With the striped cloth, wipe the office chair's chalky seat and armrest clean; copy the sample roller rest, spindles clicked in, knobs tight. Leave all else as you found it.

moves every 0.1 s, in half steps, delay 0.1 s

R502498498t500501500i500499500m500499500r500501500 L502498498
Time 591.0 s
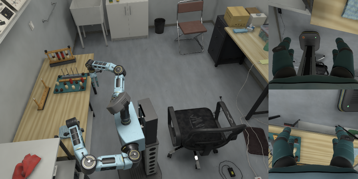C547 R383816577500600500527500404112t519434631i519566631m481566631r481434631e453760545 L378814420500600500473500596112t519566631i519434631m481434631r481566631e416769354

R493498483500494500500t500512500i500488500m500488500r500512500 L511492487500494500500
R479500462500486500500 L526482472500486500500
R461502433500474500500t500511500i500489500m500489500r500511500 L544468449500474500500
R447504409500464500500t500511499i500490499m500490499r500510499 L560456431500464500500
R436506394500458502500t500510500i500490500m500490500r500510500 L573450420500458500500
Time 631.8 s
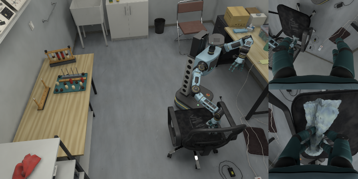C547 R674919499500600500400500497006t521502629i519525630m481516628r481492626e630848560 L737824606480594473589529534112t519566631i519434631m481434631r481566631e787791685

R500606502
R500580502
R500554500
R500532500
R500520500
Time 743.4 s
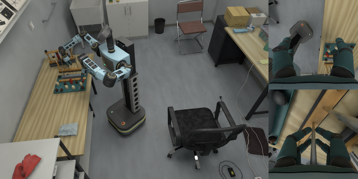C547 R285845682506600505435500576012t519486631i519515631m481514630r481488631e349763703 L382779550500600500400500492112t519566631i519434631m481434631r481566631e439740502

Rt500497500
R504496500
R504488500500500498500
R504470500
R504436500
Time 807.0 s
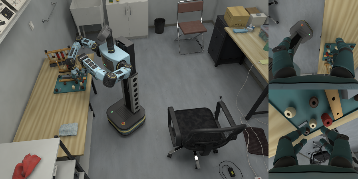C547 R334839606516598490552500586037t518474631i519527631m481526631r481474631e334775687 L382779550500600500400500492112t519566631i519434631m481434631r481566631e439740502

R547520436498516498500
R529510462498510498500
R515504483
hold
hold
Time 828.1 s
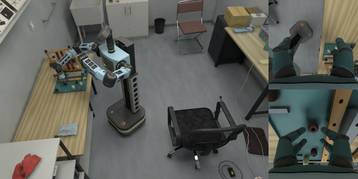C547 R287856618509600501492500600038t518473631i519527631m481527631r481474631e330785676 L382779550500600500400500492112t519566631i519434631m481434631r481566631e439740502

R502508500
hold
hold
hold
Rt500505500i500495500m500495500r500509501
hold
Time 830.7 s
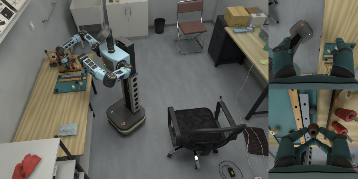C547 R294825658508600500492501600025t518480630i519521631m481509627r481494627e351759703 L382779550500600500400500492112t519566631i519434631m481434631r481566631e439740502

R523440606e565466533
R523440606
R521460590
R515492561
R507514533
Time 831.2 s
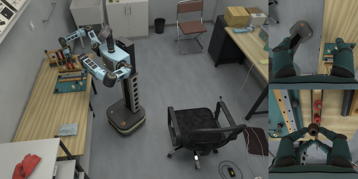C547 R299815678508600500492501600025t518480630i519521631m481509627r481494627e364752709 L382779550500600500400500492112t519566631i519434631m481434631r481566631e439740502

R503516512
hold
R504500500502500500500
hold
hold
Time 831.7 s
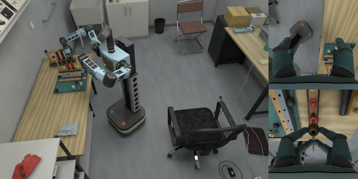C547 R299817680509600501492500600025t518480630i519521631m481509627r481494627e364752709 L382779550500600500400500492112t519566631i519434631m481434631r481566631e439740502

R504502500
R504508500
R504514500
R504520500
R504536500
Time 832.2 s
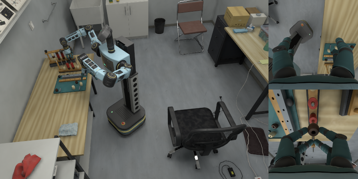C547 R299821680509600501492500600025t518480630i519521631m481509627r481494627e364752709 L382779550500600500400500492112t519566631i519434631m481434631r481566631e439740502

R502550498
R502552498
R502544500
R502526500
hold
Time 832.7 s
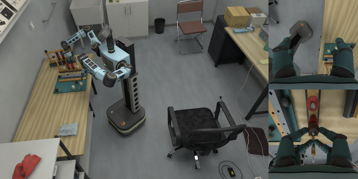C547 R299830680509600501492500600025t518480630i519521631m481509627r481494627e362753708 L382779550500600500400500492112t519566631i519434631m481434631r481566631e439740502

hold
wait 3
Rt500504499i500493498
Rt500501500i500501500m500501500r500501500
Rt500498500i500502500m500502500r500498500
Rt500496500i500504500m500504500r500495500
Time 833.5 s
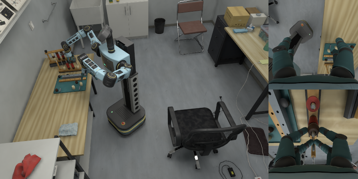C547 R299830680509600501492500600027t518479631i519523631m481509627r481494627e362753708 L382779550500600500400500492112t519566631i519434631m481434631r481566631e439740502

Rt500493500i500506500m500511502r500486502
Rt500494500m500513502r500484503
Rt500498500i500501500m500512502r500486503
Rm500508502r500490502
R504488500m500505501
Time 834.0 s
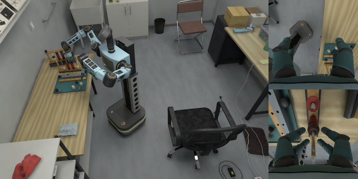C547 R299830680509600501492500600038t518473631i519528631m481523630r481477630e362753708 L382779550500600500400500492112t519566631i519434631m481434631r481566631e439740502

R504472500m500503501r500496501
R501452492t500500501m500502501
R496432480500502500500
R488428455500506500500
R476440424500512500500
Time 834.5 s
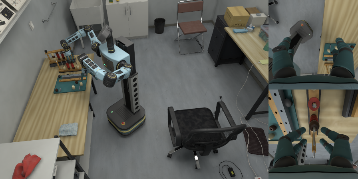C547 R298821678508600501493500600038t518473631i519527631m481527631r481473631e362752708 L382779550500600500400500492112t519566631i519434631m481434631r481566631e439740502

R466462399500516500500
R463480385500518500500
R464500381498520500500
R463516383498520500500
R465530385498518500500
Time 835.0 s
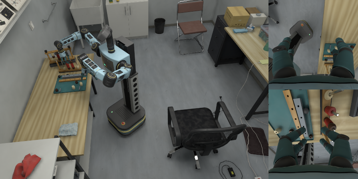C547 R290815655509600500505500600037t518473632i519527631m481527631r481473631e346762700 L382779550500600500400500492112t519566631i519434631m481434631r481566631e439740502

R465542387500518502500
R467548389500518502500e434560422
R467548389500518502500
R467546389500518502500
R467548389500518502500
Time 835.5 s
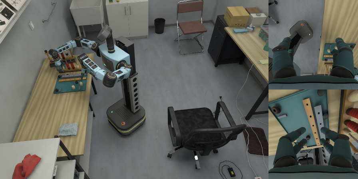C547 R282825631510600498519500598037t518473632i519527631m481527631r481473631e331775682 L382779550500600500400500492112t519566631i519434631m481434631r481566631e439740502

R465550389500518504500
R465550389500516504500
R465550391500516504500
R467548391500518504500
R470544399500516504500
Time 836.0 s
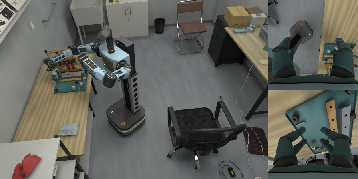C547 R274836606510599497532499595037t518473632i519527631m481527631r481473631e324783658 L382779550500600500400500492112t519566631i519434631m481434631r481566631e439740502

R477534418500514504500
R482522444
R492512471
R497504490500502504500
hold
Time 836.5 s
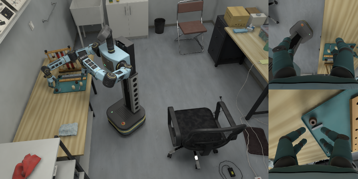C547 R269842592509600497539500592037t518473632i519527631m481527631r481473631e324784643 L382779550500600500400500492112t519566631i519434631m481434631r481566631e439740502

R502498502
hold
R504510500
R508534503
R508556503
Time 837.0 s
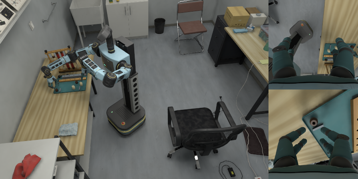C547 R269844592508600497539500592037t518473632i519527631m481527631r481473631e324785643 L382779550500600500400500492112t519566631i519434631m481434631r481566631e439740502

R506566502
R504560500
R504544500
R504528500
hold
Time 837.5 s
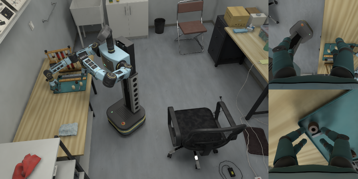C547 R269856592508600497539500592037t518473632i519527631m481527631r481473631e325789641 L382779550500600500400500492112t519566631i519434631m481434631r481566631e439740502

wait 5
R504496500
hold
hold
R504496500
hold
hold
R504498500t500506500i500495500m500495500r500504500
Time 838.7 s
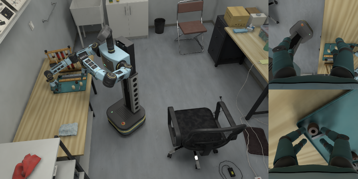C547 R270857592508600497539500592037t518473632i519527631m481527631r481473631e325790641 L382779550500600500400500492112t519566631i519434631m481434631r481566631e439740502

hold
Rt500506499m500495500r500504500
Rt500505499i500495500m500495500r500504500
Rt500501500i500501500m500495500r500504500
Rr500504500
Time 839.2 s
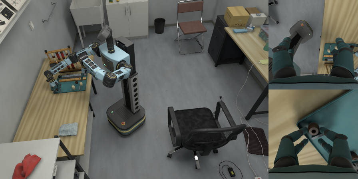C547 R270857592508600497539500592028t518479631i519523631m481520631r481479631e326790641 L382779550500600500400500492112t519566631i519434631m481434631r481566631e439740502

Rt500502499i500497499m500498499r500501500
Rt500505498i500491498m500494498r500505498
Rt500508497i500486496m500490496r500509497
Rt500509497i500485496m500489496r500511496
R504494500
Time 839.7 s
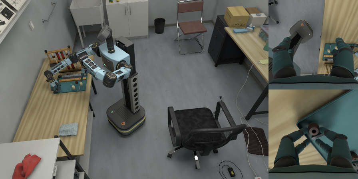C547 R270857592508600497539500592026t518481630i519523631m481510628r481487628e326790641 L382779550500600500400500492112t519566631i519434631m481434631r481566631e439740502

R504480500r500504499
R506464504
R514444523500496500500
R524432546500492500500
R538436573500488500500
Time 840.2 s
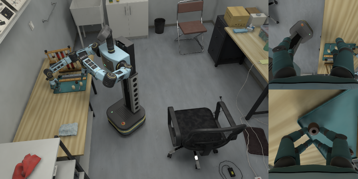C547 R271849596507600497538500593025t518481630i519522631m481507627r481491627e324787649 L382779550500600500400500492112t519566631i519434631m481434631r481566631e439740502

R547444592500486498500
R552454603500484498500
R552456603500484498500
R554456603500484496500
R554454603500484496500
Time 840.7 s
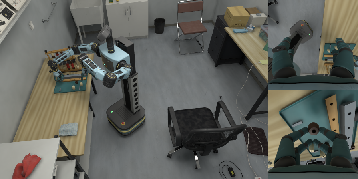C547 R281838617507600497527501596025t518481630i519522631m481507627r481491627e329781675 L382779550500600500400500492112t519566631i519434631m481434631r481566631e439740502

R554456603502484496500
R552456603502482498500
R552456605500482498500
R552456605500484496500
R554456605500484496500
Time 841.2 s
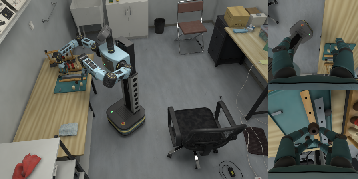C547 R292829639507600498515500599025t518481630i519522631m481507627r481491627e341767696 L382779550500600500400500492112t519566631i519434631m481434631r481566631e439740502

R554456603500484496500
R554456603500484498500
R552454603500484498500
R552454603500484498500e589446537
R552456603500484498500e590456531
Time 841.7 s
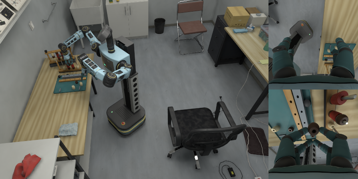C547 R304818664508600500501500600025t518481630i519522631m481507627r481491627e360751707 L382779550500600500400500492112t519566631i519434631m481434631r481566631e439740502

R552456605500482498500e592464526
R550462600500484498500e587470519
R538488573502488498500
R526514544t500508498i500485495
R512522519
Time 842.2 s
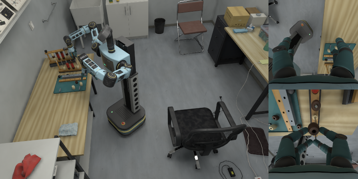C547 R312815680508600501492500600025t518481630i519522631m481507627r481491627e376745711 L382779550500600500400500492112t519566631i519434631m481434631r481566631e439740502

hold
R502502502500498500500
hold
R504498500500500500500
R504500500
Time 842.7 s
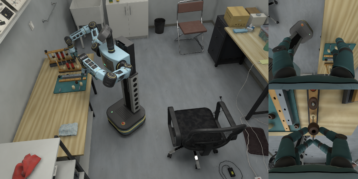C547 R313816681509600501491500600025t518480631i519522631m481507627r481491627e376745711 L382779550500600500400500492112t519566631i519434631m481434631r481566631e439740502

R504504500
R502510500
R504516500
R504522500
R502542500
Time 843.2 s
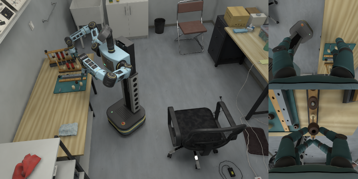C547 R313819681509600501492500600025t518480631i519522631m481507627r481491627e376745711 L382779550500600500400500492112t519566631i519434631m481434631r481566631e439740502

R502564498
R502582498
R504588498
R504578500
R504560500e478518498
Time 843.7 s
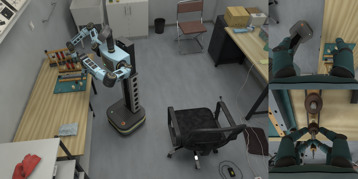C547 R313836681509600501492500600025t518480631i519522631m481507627r481491627e370748710 L382779550500600500400500492112t519566631i519434631m481434631r481566631e439740502

R504534500
hold
hold
hold
Rt500506498i500489497
Rt500502500i500496499
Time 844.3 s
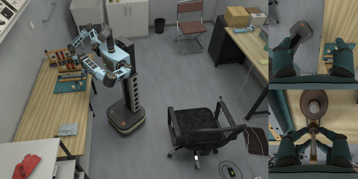C547 R313841681509600501492500600025t518480631i519522631m481507627r481491627e369749710 L382779550500600500400500492112t519566631i519434631m481434631r481566631e439740502

Rt500499500i500501500m500501500r500499500
Rt500497500i500503500m500503500r500497500
Rt500495500i500505500m500506501r500494501
Rt500494500i500507500m500514503r500488502
Rt500497500i500503500m500515503r500487503
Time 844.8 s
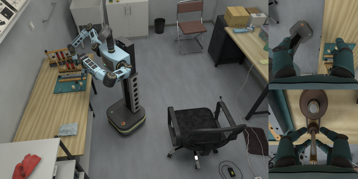C547 R313841681509600501492500600036t518475631i519527631m481512628r481486628e369749710 L382779550500600500400500492112t519566631i519434631m481434631r481566631e439740502

Ri500499500m500513503r500489503
R502496498i500498500m500508502r500493502
R502482498m500505501r500496501
R502464498
R502436500
